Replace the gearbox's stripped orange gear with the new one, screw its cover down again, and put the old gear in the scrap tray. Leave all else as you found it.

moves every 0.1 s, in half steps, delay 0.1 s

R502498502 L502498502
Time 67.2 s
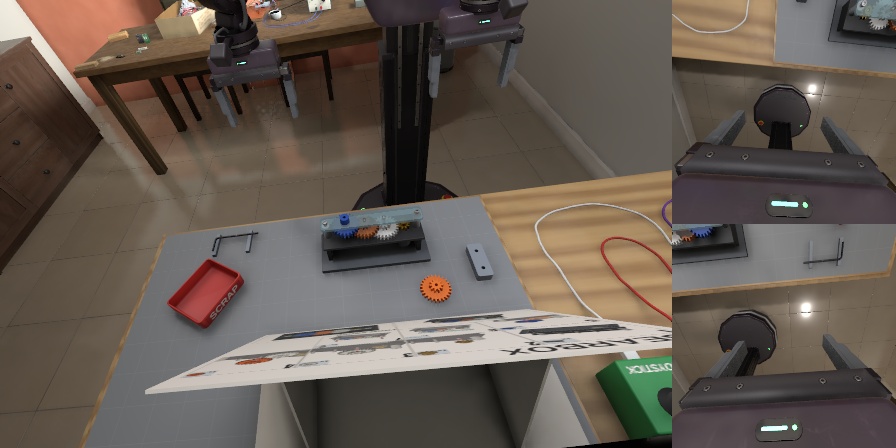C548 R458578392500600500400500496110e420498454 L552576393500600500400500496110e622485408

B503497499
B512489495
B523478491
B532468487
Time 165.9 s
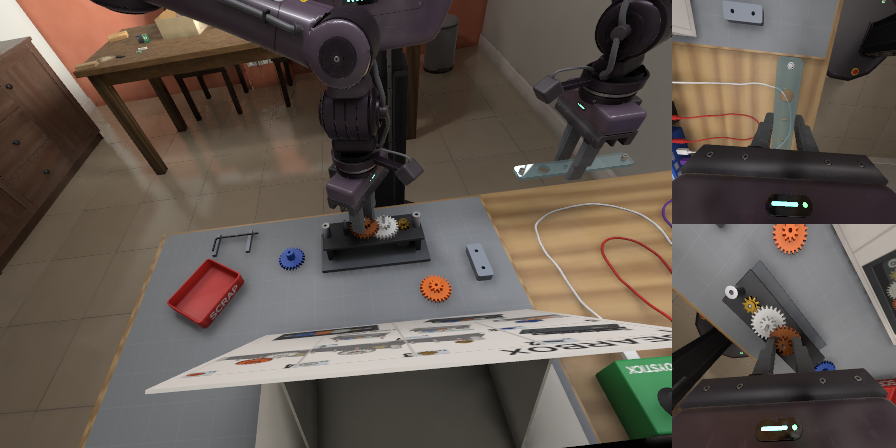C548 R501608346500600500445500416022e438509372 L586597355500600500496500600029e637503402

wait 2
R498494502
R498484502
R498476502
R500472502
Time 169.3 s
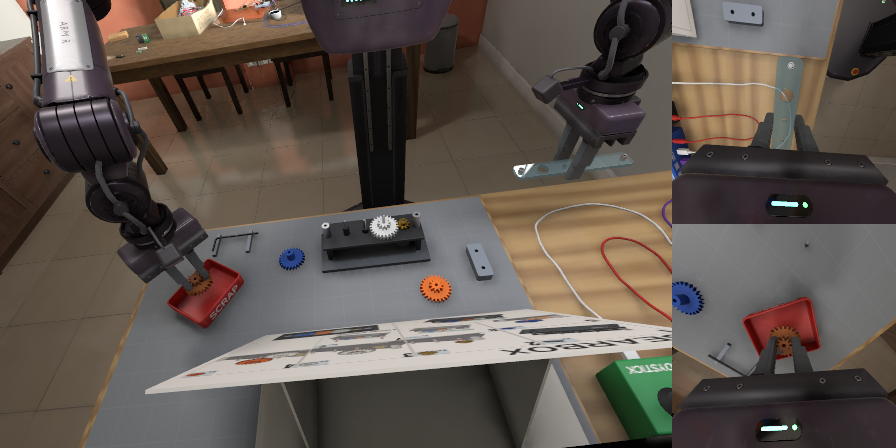C548 R425614327500600500432500427022e405513393 L585597355500600500496500600029e637503402

R502498500
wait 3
R502498502
hold
R502498502
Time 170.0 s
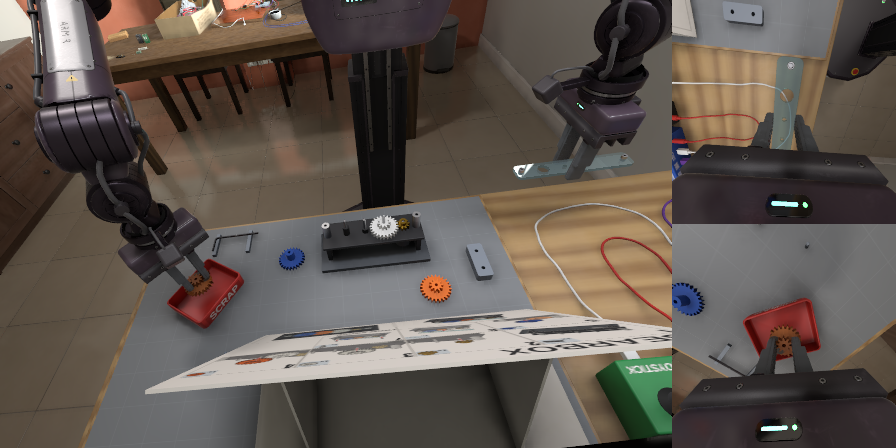C548 R426614327500600500432500427022e405513392 L585597355500600500496500600029e637503402

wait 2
R502512502
R502524502
R500534502
R500534502
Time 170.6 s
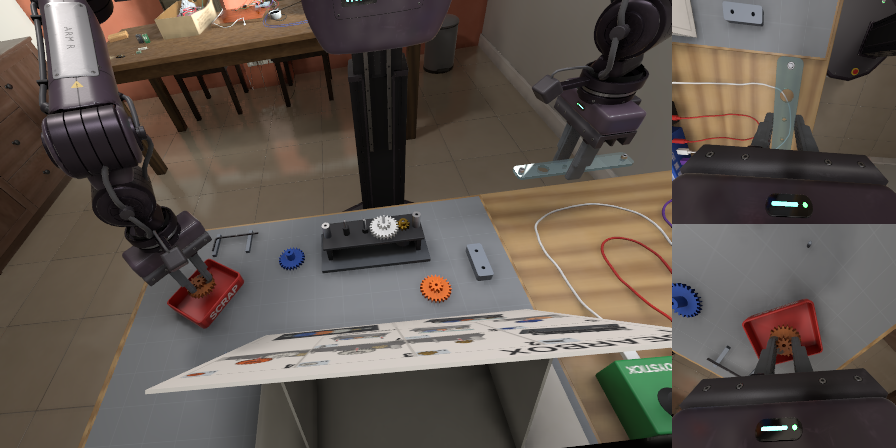C548 R426618327500600500432500427022e406516391 L585597355500600500496500600029e637503402

R499528504
R500518502
R500508502
hold
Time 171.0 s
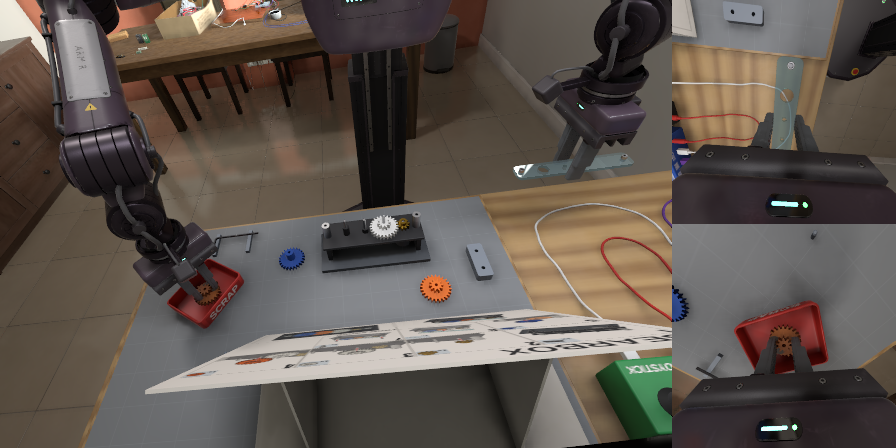C548 R426623327500600500432500427022e407518390 L585597355500600500496500600029e637503402

hold
R500500502500500500514
R502500502500500500513
hold
hold
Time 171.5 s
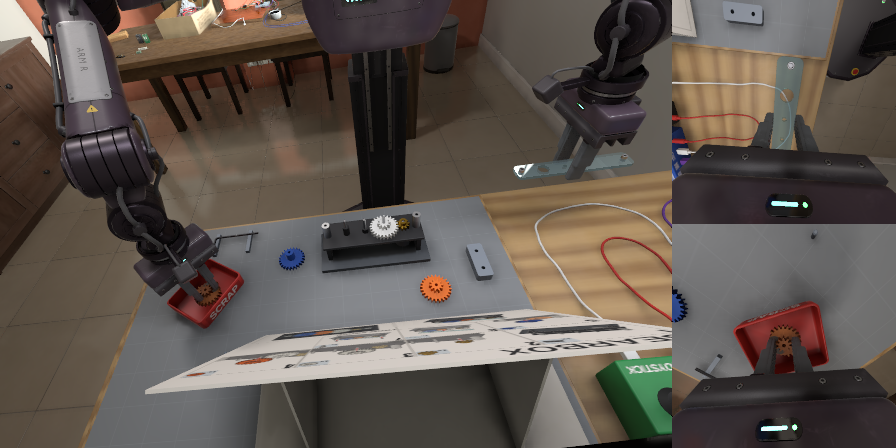C548 R426623327500600500432500427035e407518390 L585597355500600500496500600029e637503402

R500498502
hold
R500488502
R502472502
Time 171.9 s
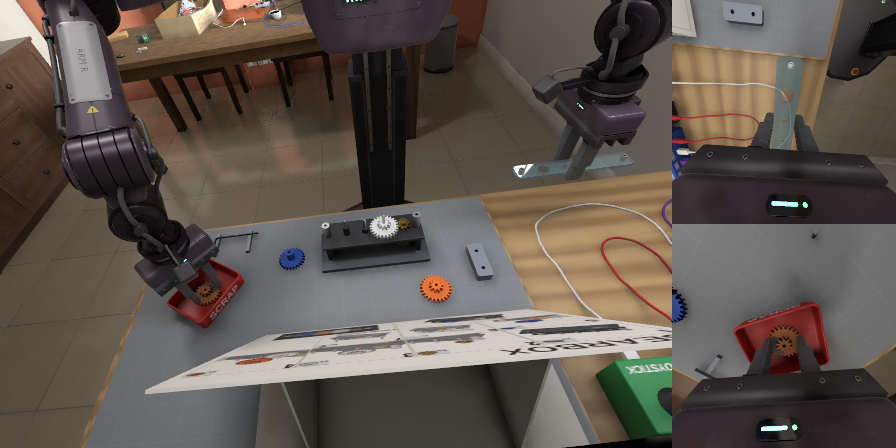C548 R426623327500600500432500427035e406518390 L585597355500600500496500600029e637503402

R522466501
R555470500e523486478
R584480498
R601490497
